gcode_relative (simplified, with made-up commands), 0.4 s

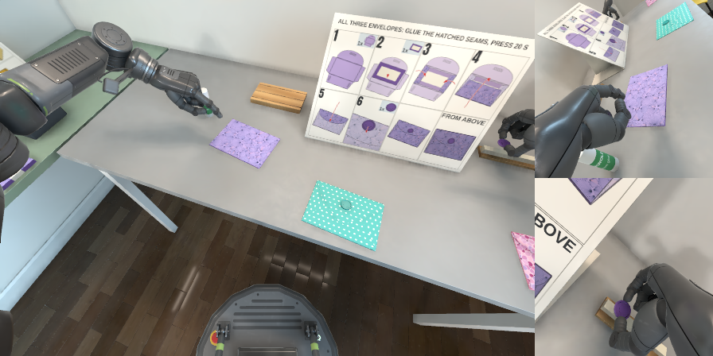R 528 -616 51, 4 -1 -100, 98 -20 4, 13, tips 17 25 107, 18 62 107, 6 43 70, -10 40 63, -21 39 57. L 614 187 74, -1 -20 -98, 0 98 -20, 0, tips 32 -78 95, 29 -110 121, 6 -40 64, -10 -37 59, -22 -37 55. Base. Head 0 49. Camera 149 -2 493, 53 0 -85, 0 -100 0

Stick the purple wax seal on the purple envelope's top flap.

T1 G91 G1 X-43.8 Y71.6 Z39.6 A0.0 B0.0 C0.5 S11.8
